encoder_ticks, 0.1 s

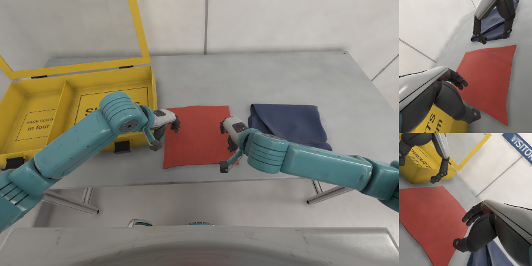R joints 41 39 -74 127 2 -77 68, 409 -91 100, 17 4 -98, 96 23 18, 45, tips 15 17 124, 21 77 125, 4 77 125. L joints 33 32 -48 118 31 -81 25, 417 105 103, -8 5 -100, -84 53 10, 66, tips 15 -8 125, 21 -87 125, 4 -89 125. Torso joints 361. Base. Head 0 58. Camera 119 0 603, 53 0 -85, 0 -100 0
2513,2489,1207,3489,2069,1171,2818,45,15,17,124,21,77,125,4,77,125,2426,2413,1504,3394,2403,1130,2333,66,15,-8,125,21,-87,125,4,-89,125,361,0,0,2048,2047,2708

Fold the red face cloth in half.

2576,2461,1232,3396,2170,1200,2783,41,15,18,124,21,74,125,4,76,125,2454,2359,1514,3323,2353,1127,2380,54,15,-10,125,21,-83,125,4,-85,126,361,0,0,2048,2048,2708
